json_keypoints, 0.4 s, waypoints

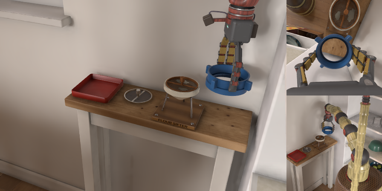R 670 -558 158, 0 0 -100, 99 14 0, 114. Camera -123 -457 538, 85 15 -50, 19 -98 3
{"arm": {"points": [670.1, -558.5, 278.5, 603.2, -567.4, 158.7, 736.2, -548.6, 158.3]}}

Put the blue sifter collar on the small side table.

{"arm": {"points": [663.7, -579.9, 188.5, 604.5, -568.8, 68.5, 723.0, -590.4, 68.5]}}
